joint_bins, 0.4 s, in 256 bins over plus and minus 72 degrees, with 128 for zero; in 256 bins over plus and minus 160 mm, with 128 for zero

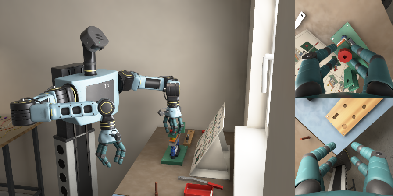R joints 103 69 -99 120 -94 87 -19, 443 -277 991, 16 -6 -99, -34 -94 1, 31, tips 19 -24 131, 19 24 131, -19 24 131, -19 -24 131. L joints 67 60 -66 122 -97 100 -141, 405 223 956, 0 1 -100, -94 33 0, 30, tips 18 23 131, 19 -23 131, -19 -23 131, -19 23 131. Torso joints 693. Base. Camera 1299 -1157 1581, -59 77 -26, 80 60 -2

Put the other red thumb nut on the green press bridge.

128 128 128 128 128 128 128 73 128 128 128 128 128 128 128 128 128 128 128 128 132 147 138 132 142 133 123 68 128 128 128 128 128 128 128 128 128 128 128 128 128 128 128 128
